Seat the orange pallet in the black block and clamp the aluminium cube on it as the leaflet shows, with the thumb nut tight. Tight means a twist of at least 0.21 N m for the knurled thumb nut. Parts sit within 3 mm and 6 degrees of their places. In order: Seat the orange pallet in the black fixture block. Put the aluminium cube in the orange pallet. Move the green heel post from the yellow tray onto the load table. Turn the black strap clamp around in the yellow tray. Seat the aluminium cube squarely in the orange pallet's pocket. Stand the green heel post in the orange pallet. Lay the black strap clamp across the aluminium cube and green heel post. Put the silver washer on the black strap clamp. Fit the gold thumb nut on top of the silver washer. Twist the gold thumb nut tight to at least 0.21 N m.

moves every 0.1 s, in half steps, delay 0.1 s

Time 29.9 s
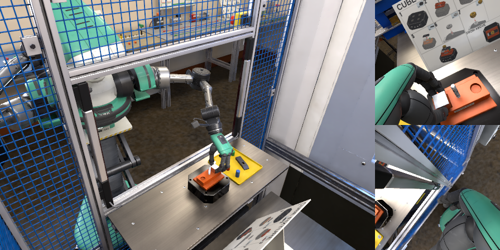C534 R415610438576558531471571436096t515488623i521606624m504606625r487607622l472604602e337614397 L534681445483597482431501573020t515472624i524437625m506437624r490457556l478458551e518635556

Lt500501500i500499500m500499500
L498500501
L500480503500498500500t500501499i500498500m500498500
L505462509500496497500t500501499i500498500m500497500
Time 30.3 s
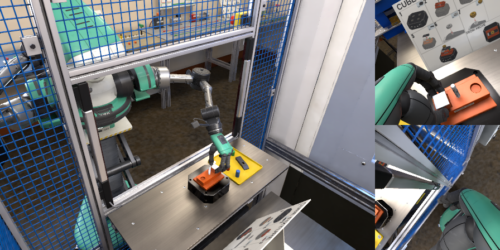C534 R415610438576558531471571436096t515488623i521606624m504606625r487607622l472604602e337614397 L534681445483597483431501573024t515474625i524436625m506436624r490457556l478458551e518635556

L514468527501488489500t500504500i500495500m500495500
L523488548504480482500i500494500m500495501r500501502l500501501
L526506559504474479500m500496501r500502506l501502505
L528518562504472479500t500501500r500501505l501501504
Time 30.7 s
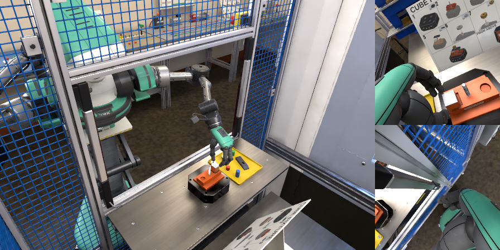C534 R415610438576558531471571436096t515488623i521606624m504606625r487607622l472604602e337614397 L537675450492598482425506566032t515477624i524431625m506431625r490457556l478458551e517631561

L531522565505472481500r500503504l501501506
L533522568505470483500r500502504
L538524574507468492500l501501503
L542526579507468499500l500500501
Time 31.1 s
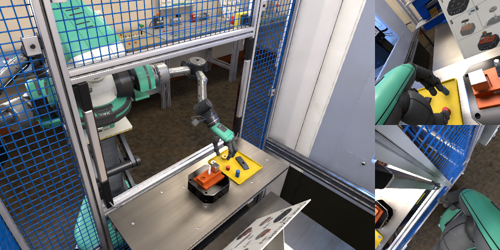C534 R415610438576558531471571436096t515488623i521606624m504606625r487607622l472604602e337614397 L545680464509598485414515549034t515478624i524429625m506429625r490461563l479460558e513625569

L544526578508468507500r500499501l500500501
L543524573512468511500r500499501l500500501
L541522567511470514500r500499501
L534522559510474513500
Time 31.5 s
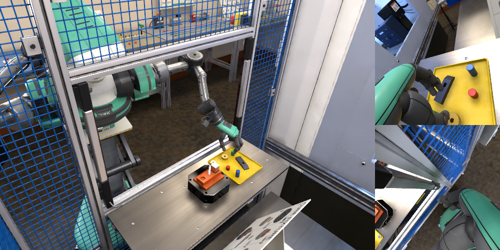C534 R415610438576558531471571436096t515488623i521606624m504606625r487607622l472604602e337614397 L554685481508599493405510529034t515478624i524429625m506429625r490460565l478461559e510620573

L522526541506484508500r500500501
L512526521505492503500
L503518508
hold
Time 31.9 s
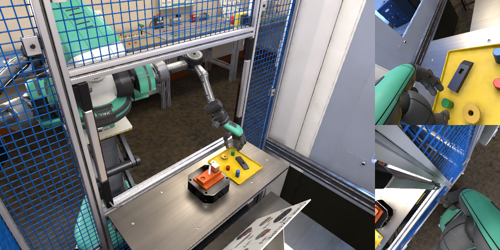C534 R415610438576558531471571436096t515488623i521606624m504606625r487607622l472604602e337614397 L559691490502600499401502516034t515478624i524429625m506429625r490460566l479461560e509619574

L500500500500500500500
hold
L500500500
L501512502
L502524503
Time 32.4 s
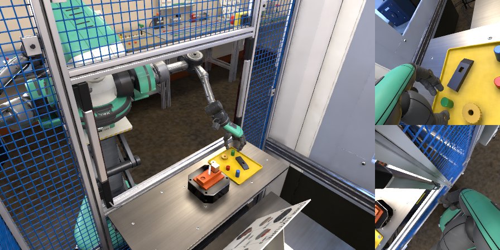C534 R415610438576558531471571436096t515488623i521606624m504606625r487607622l472604602e337614397 L559692490502600499401502516034t515478624i524429625m506429625r490460566l479461560e509619573

L501524502
L500520500
L498512501
hold
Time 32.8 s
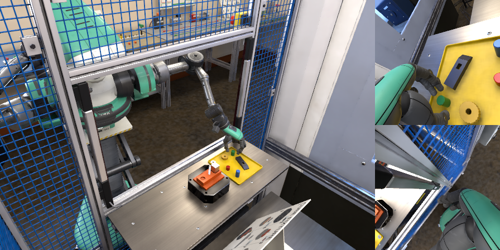C534 R415610438576558531471571436096t515488623i521606624m504606625r487607622l472604602e337614397 L559696491502600500401502516034t515478624i524429625m506429625r490460566l479461560e510621573

hold
hold
Lt500496500i500505500m500505500
hold
Lt500496500i500505500m500505500
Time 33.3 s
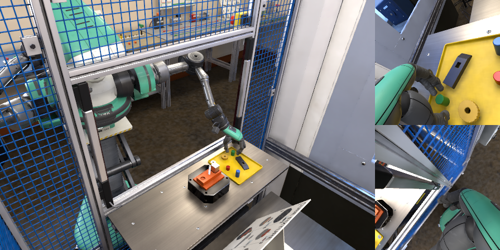C534 R415610438576558531471571436096t515488623i521606624m504606625r487607622l472604602e337614397 L559697491502600500401502516033t515478624i524430625m506430625r490460566l479461560e510621573

Lt500496500i500505500m500505500
Li500505500m500505500
Lt500496500i500506500m500505500
Lt500496500i500506500m500505500
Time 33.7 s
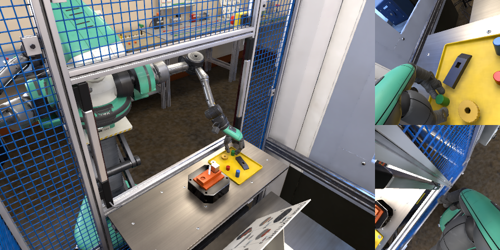C534 R415610438576558531471571436096t515488623i521606624m504606625r487607622l472604602e337614397 L559697491502600500401502516021t515472624i524437626m506437625r490460566l479461560e510621573

Lt500496500i500506500m500505500
Lt500496500i500506500m500505500
Lt500501500i500501499m500505500
Lm500505500
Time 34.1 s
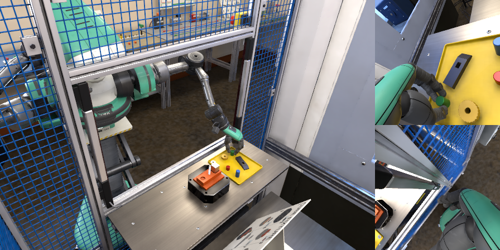C534 R415610438576558531471571436096t515488623i521606624m504606625r487607622l472604602e337614397 L559697491502600499401502516012t515470625i524442626m506443625r490460566l479461560e510621573

Lt501494499i499505499m500502499
Lt501485496i498508498m500503497r500500498l500500498
Lt501486497m500502498r500500497l501500497
Lt501486497m500504498r500500497
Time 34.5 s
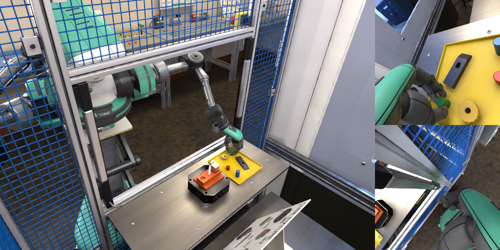C534 R415610438576558531471571436096t515488623i521606624m504606625r487607622l472604602e337614397 L559697491502600499401502516011t515470625i524444626m506445625r490460566l478461559e510621573

Lt502486496i498508497r500500497l501499497
Lm499505497r500500497
L500486500t503486496i498509497r500500497l500500498
L499462498m499506497r500500497l500500498
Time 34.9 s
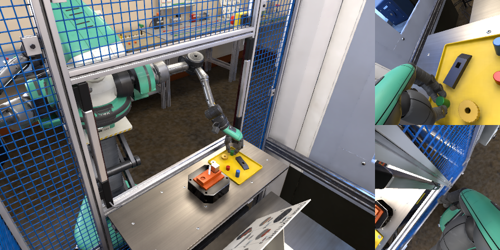C534 R415610438576558531471571436096t515488623i521606624m504606625r487607622l472604602e337614397 L559697491502600499401502516010t514468624i524443626m506444625r490460562l479460555e510621573

L492442486500506500500t503485496m500505498l500500498
L478432466500518500500i498510496r500499497l500499498
L467440449501530502500t502485495l500499498
L461456439501536502500i498511496
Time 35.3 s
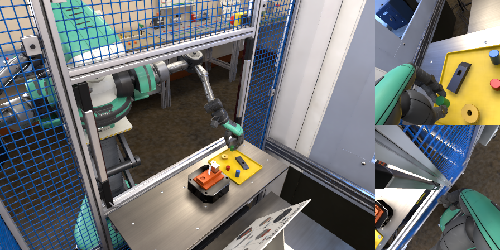C534 R415610438576558531471571436096t515488623i521606624m504606625r487607622l472604602e337614397 L557686488502600499402502521010t514468625i524443626m506445625r490460558l479460553e509618574

L459468436498538501500t503484494m500506497r500499499l500499499
L458472434498538501500t503483495l500499499
L456470435500538500500i498511496r500498499
L457472437500538500500t503483495
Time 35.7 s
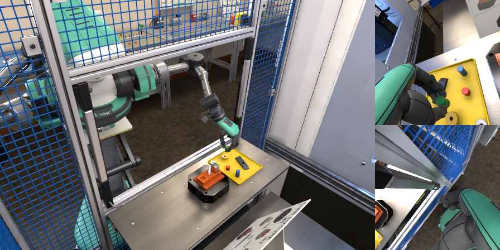C534 R415610438576558531471571436096t515488623i521606624m504606625r487607622l472604602e337614397 L548678474501600499412501547009t514468624i524443626m506445625r490459557l478458551e512622570

L458472434498536501500
L458470434498536501500
L458470434500538500500
L456472435500538500500e520524454
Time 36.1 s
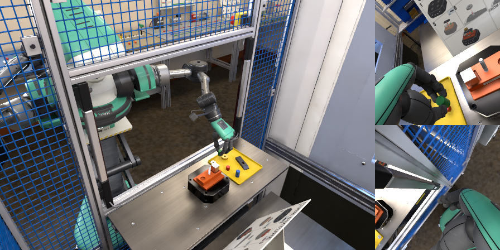C534 R415610438576558531471571436096t515488623i521606624m504606625r487607622l472604602e337614397 L539672460501600499428501569009t514468624i525444626m507445625r490457556l478458551e516629563

L457472437498538501500e517520451
L459470436497538500500i496512495r499499500
L458474434497538500500
L456480435500536500500
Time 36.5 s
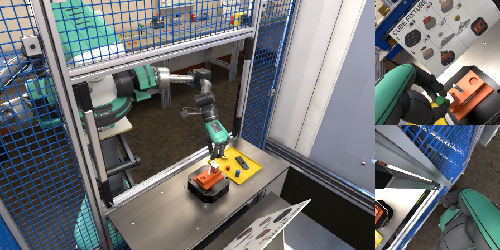C534 R415610438576558531471571436096t515488623i521606624m504606625r487607622l472604602e337614397 L530666446501600499450501587009t514468624i525444626m507445625r490457556l478458551e520635552

L464506445500532500500
L473548460498524501500
L484566477498514501500
L491558492
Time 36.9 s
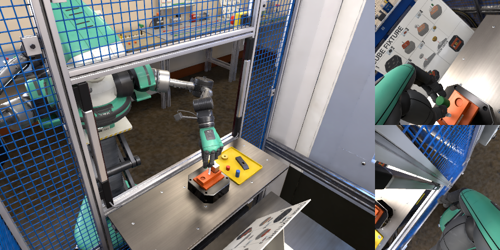C534 R415610438576558531471571436096t515488623i521606624m504606625r487607622l472604602e337614397 L522668434500600499472501596009t514468624i524443626m507445625r490457556l478458551e521640541

L499536498
L500516503
hold
hold
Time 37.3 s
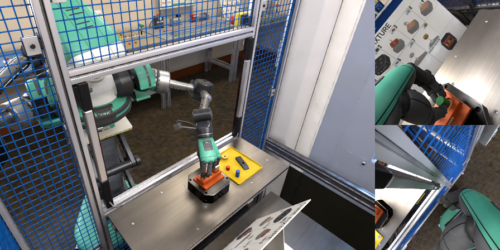C534 R415610438576558531471571436096t515488623i521606624m504606625r487607622l472604602e337614397 L521677433500600499474501597009t514468624i524443626m507445625r490457556l478458551e520643541

hold
hold
L502500499498500501500
L503502498
L503504498497500502500
